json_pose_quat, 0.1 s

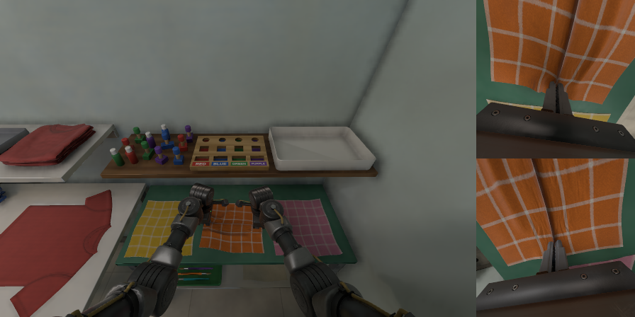R 549 -85 734, 0 0 -100, 100 -6 0, 2. L 563 137 734, 0 0 -100, -100 6 0, 3. Base. Head 0 41. Camera 133 0 1498, 75 0 -66, 0 -100 0
{"right": {"position": [0.549, -0.085, 0.734], "rotation": [0.001, 0.728, 0.686, -0.001], "gripper": 0.002}, "left": {"position": [0.563, 0.137, 0.734], "rotation": [0.001, -0.684, 0.729, -0.001], "gripper": 0.003}, "base": [0.000, 0.000, 0.000], "head": [0.001, 0.722]}

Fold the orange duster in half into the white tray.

{"right": {"position": [0.540, -0.085, 0.740], "rotation": [0.004, 0.728, 0.686, 0.002], "gripper": 0.004}, "left": {"position": [0.555, 0.137, 0.741], "rotation": [0.004, -0.684, 0.729, -0.004], "gripper": 0.004}}
